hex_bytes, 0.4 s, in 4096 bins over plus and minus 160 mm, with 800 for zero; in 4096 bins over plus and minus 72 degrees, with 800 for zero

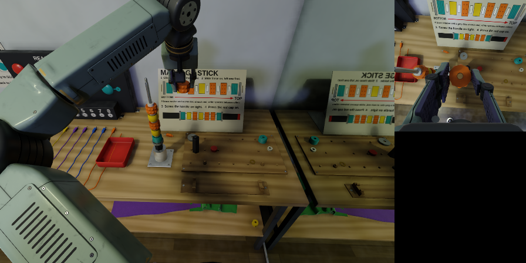R -42 267 523, -1 87 48, 100 0 3, 39. Base. Head 11 42. Camera 623, 0 67 75, 100 0 0

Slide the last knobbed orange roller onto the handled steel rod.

99240060D873807735BA3800800800800800
